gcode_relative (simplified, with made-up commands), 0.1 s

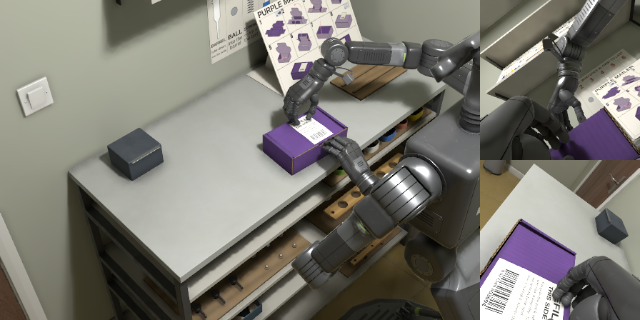R 518 -27 984, 1 1 -100, 25 97 1, 25, tips 16 27 124, 21 68 125, 4 68 125, -13 70 122, -27 72 109. L 389 -26 951, 95 -9 -31, -31 4 -95, 15, tips 15 -32 125, 21 -62 126, 4 -62 125, -13 -63 121, -27 -65 109. Base. Camera -442 1069 2177, 55 -48 -68, -68 -73 -3

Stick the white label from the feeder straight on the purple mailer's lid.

T1 G91 G1 X-3.3 Y0.0 Z-0.1 A0.0 B0.0 C0.0 S28.5
T2 G91 G1 X0.5 Y-0.2 Z-0.2 A0.0 B0.0 C0.0 S15.0
